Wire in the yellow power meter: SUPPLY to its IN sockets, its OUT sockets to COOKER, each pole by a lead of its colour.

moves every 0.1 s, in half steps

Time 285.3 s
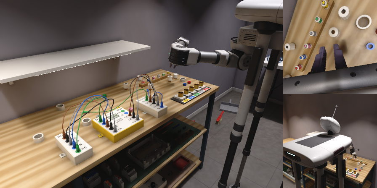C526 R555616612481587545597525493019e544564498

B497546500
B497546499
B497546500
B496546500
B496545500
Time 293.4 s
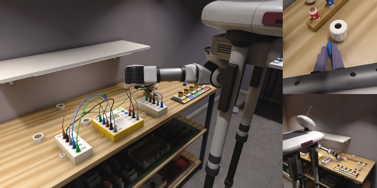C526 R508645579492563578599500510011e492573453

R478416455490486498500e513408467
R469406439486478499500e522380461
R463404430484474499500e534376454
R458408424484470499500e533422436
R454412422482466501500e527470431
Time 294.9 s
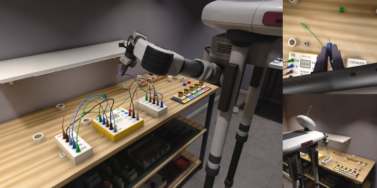C526 R468595514458588521543499590011e511545413

R451526398506450460500
R464540404506454454500
R478550415506462448500
R491560428503468442500
R505566444501476440500e484536507
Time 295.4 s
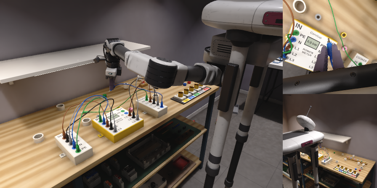C526 R459604492489598516505485599011e513555406

R518568455499482438500
R528562467497486438500
R537556480493488438500
R546550492491492444500
R552542504490494452500
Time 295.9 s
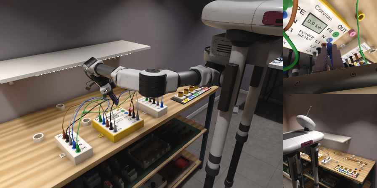C526 R467622482546588515481493598012e507566412

R551532510492496466500
R543524514495498482500
R531516513498500492500
R514508507
hold
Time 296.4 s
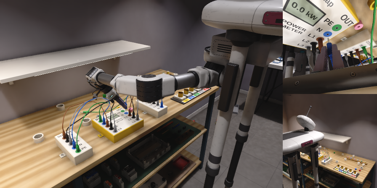C526 R477627485560579512479501598012e505571414

hold
hold
hold
R500502498
R502506498
R502510498
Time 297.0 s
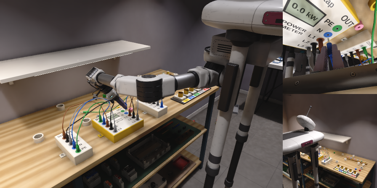C526 R477628485560579512479501598012e505571414

R500512500
R500512500
R500512500
R500512500
R500512500
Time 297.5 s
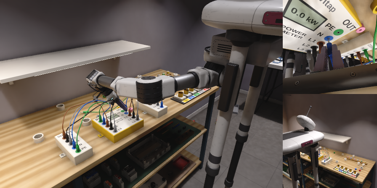C526 R477631485560579512479501598012e505573414

R500514500500500500500
R500516498
R500516498
R500516498
R500518498
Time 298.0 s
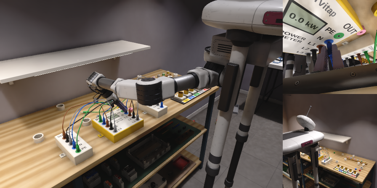C526 R477633485560579513479500598012e505574414

R500520498
R500524498
R500524498
R502526498
R498502500500500500500
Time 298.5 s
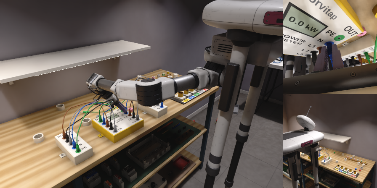C526 R477635485561578513479500598012e504575415

R500502500498500502500
hold
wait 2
R500502500500500500500
hold
R500502498500500502500
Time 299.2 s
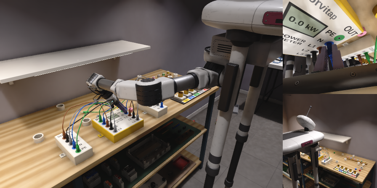C526 R477635485561578513479500598012e505575414

R500500498
hold
hold
R500500500498500500510
R500500500498500500508
hold
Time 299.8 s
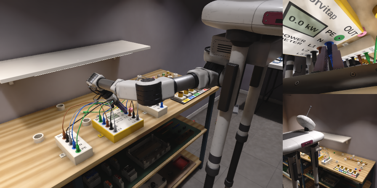C526 R477635485560579512479501598012e505575414

hold
hold
hold
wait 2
R498496498
R486480497
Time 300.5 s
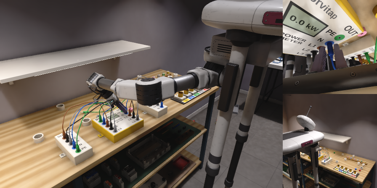C526 R477634485560579512479501598020e505575414

R474468493500500502500
R468470491500502510500
R468482491503504518500
R470496493501506532500
R468504495502508546500
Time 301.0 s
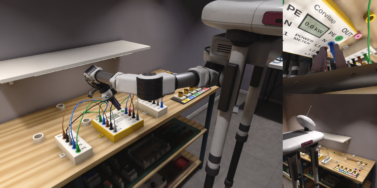C526 R468629483546588511483497598020e505569414

R458498504499504558500
R445486513497496562500
R431476525497488562500
R419474532497482560500
R414482538495482560500
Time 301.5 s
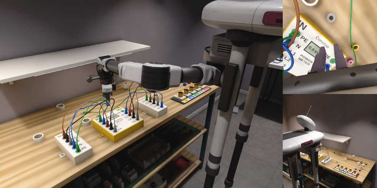C526 R453625487497600509479490597020e509558410

R414496540493484560528
R414508538491490560500e480490535
R416516538489496561500e474500543
R418522542483502561500
R428526545477506559500
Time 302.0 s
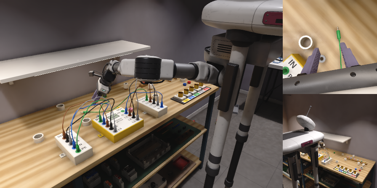C526 R431627497445584498479488597048e503555421

R450532544474508553500
R472540537476508545500
R489548525481506533500
R499548514487504521500
R502530504
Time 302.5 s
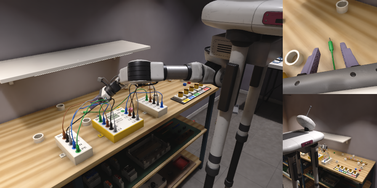C526 R423638506419557489487501599048e496563435

hold
R500500498500500500500
R500502500
R498504500500500500472
R492506498
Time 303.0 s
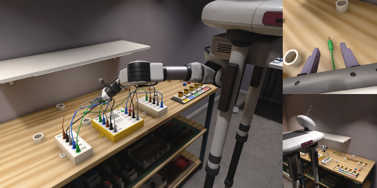C526 R423639506419557489487501599048e496565435

R484510497
R474518495
R468524495502498500500e495514514
R472524495
R480522497
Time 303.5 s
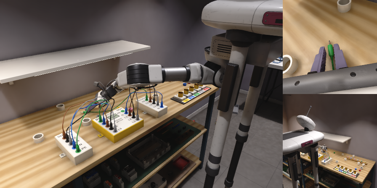C526 R416644504419557489486500599020e495568437

R490522496
R496520498
R500516500
R500510500
R500506500
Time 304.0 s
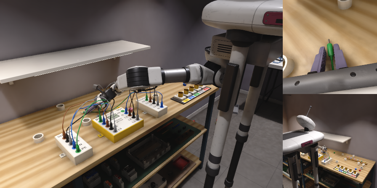C526 R415648504418557489486499599020e495571438

hold
hold
hold
R498504500500500498481
hold
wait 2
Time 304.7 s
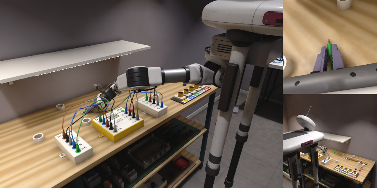C526 R415648505419557489486499599012e495571438

R500504498
hold
R500500498
R502478496502498496500
R508448492508494492500
R525424483521488479500
R545418472531482469500
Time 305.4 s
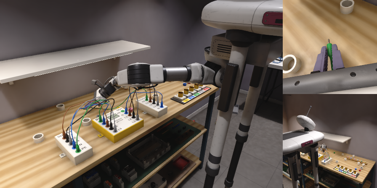C526 R418638503424564490482494598012e497565433

R564428461532478458500e537442428
R580444454530478451500
R586460456525486443500
R586474462519494439500
R585486470515504437500
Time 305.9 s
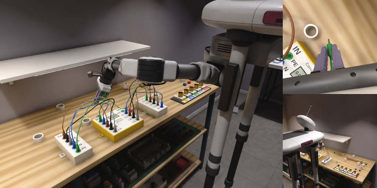C526 R436625493455589499463483591012e506555415

R587496474515512435500
R583504478517514435500
R577508482517514435500
R568510489517508435500
R560510495515502435500e485556513
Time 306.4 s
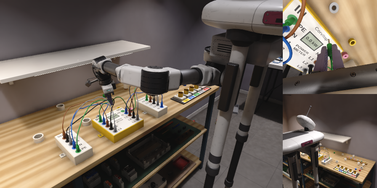C526 R458625487517597516465491593012e508563410

R552510502511496441500e483554517
R547510510508494450500
R543512516502494466500
R537518518499496482500
R523510513
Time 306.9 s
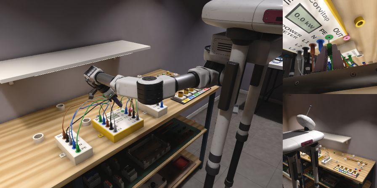C526 R470628489551583523459500591012e505573413

R508504506500500498500
hold
hold
hold
hold
R500502500
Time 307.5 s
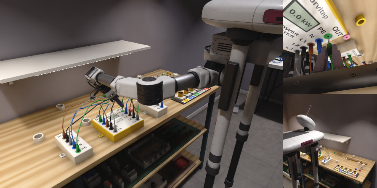C526 R471629490552582523459500591012e505573413

R500506500
R500510500
R500512500
R500512500
R500512500
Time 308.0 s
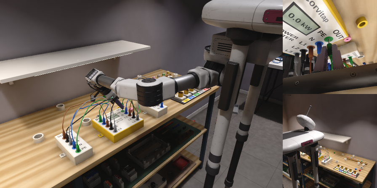C526 R471631490552582523459500591012e505575413

R500512500
R498512500
R498514500
R500518500
R500516500
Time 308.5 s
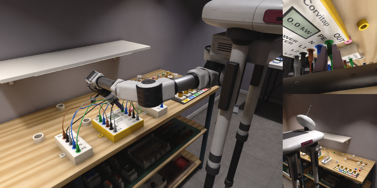C526 R471634490552582523459500591012e505576414

R500518500
R500522500
R500524500
R500524500
R500526500
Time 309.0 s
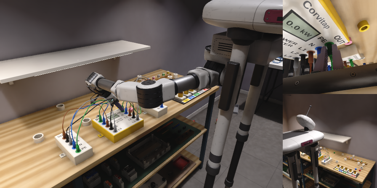C526 R471635490553582524459500591012e505577414

R498502500500500500500
R500502500498500502500
hold
hold
hold
hold
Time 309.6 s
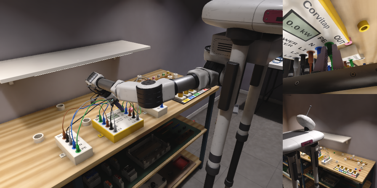C526 R471635490552582524459500591012e505577414

R500500500
hold
hold
R500498500500500502510
R500498500500500502508
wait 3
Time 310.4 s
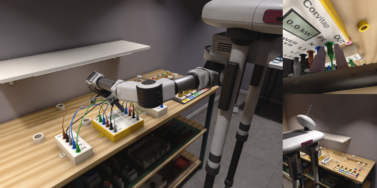C526 R471635490552582524459500591022e505576413

hold
hold
hold
R494492496
R482474491
R473466487498500502500
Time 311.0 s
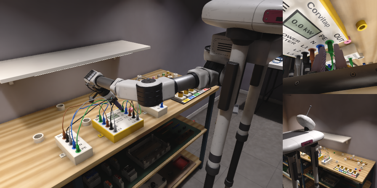C526 R469631489551582524459500591020e505575414

R471474485494500510500
R475488485487500523500
R479498487482502535500
R475492489478502541500
R466472492478502541500
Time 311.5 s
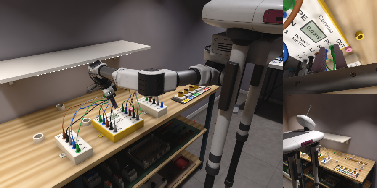C526 R462627486528596510460502591020e506565413

R467446487480502537500
R483420485483502533500
R507398480487502527500
R533384476491500518500
R553380474497500512540e552440464
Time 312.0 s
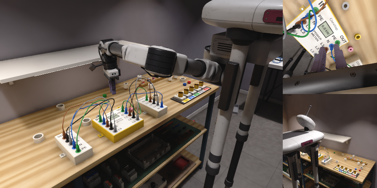C526 R464603481503600497460504591020e513545410

R563380475500500506500e548472456
R565386475502498504500e546478460
R563396479504498502500e545474468
R555410481e535484476
R541426484502500500500e517500485
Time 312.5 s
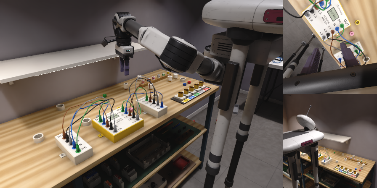C526 R480575475499600499459500591055e525537400

R526452489e508504492
R510478496
hold
hold
hold
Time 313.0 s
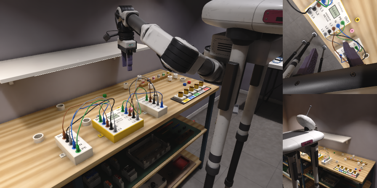C526 R482571474499600500459500591060e527538399

hold
hold
hold
hold
hold
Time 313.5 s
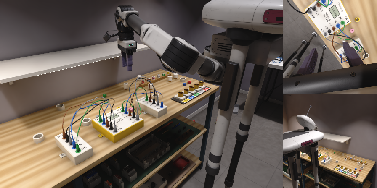C526 R482571474499600500459500591060e527538399

hold
hold
hold
hold
hold
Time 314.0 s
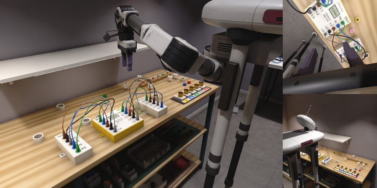C526 R482571474499600500459500591060e527538399

done
